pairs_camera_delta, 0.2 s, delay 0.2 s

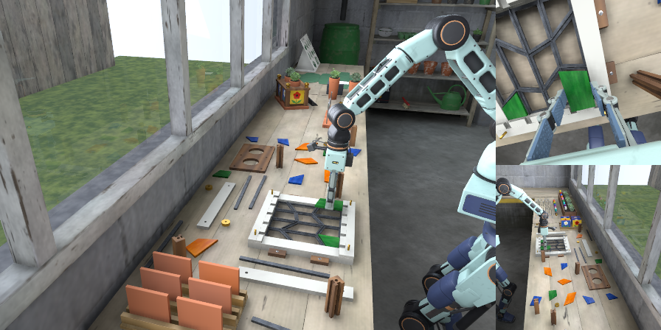R 270 110 1253, -2 90 44, 26 -42 87, 51. Base. Camera 708, 1 -90 -43

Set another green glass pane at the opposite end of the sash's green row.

position x=-1 y=+17 z=+10 grip=-5
